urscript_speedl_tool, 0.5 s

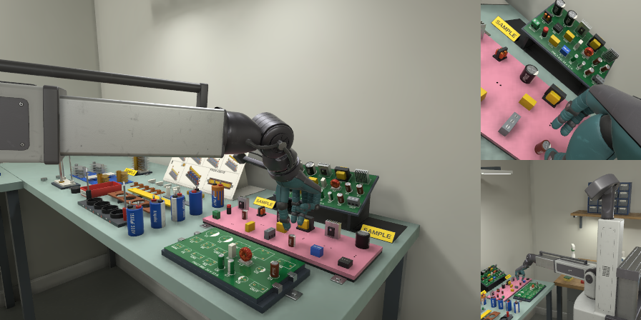R 116 253 632, -1 100 0, 67 0 74, 25, tips 15 28 122, 24 68 123, 7 68 122, -8 32 78, -18 32 70. Base. Camera 312, 0 18 98, 100 0 0

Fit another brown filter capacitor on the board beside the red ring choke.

speedl(in_tool([-0.003, -0.002, 0.046, 0.00, 0.00, 0.00]), a=5)
rq_move(188)
set_thumb([0.000, 0.000, 0.000])
set_index([0.000, 0.000, 0.000])
set_middle([0.000, 0.000, 0.000])
set_ring([0.000, 0.000, 0.000])
set_little([0.000, 0.000, 0.000])
set_base([0.000, 0.000, 0.000])
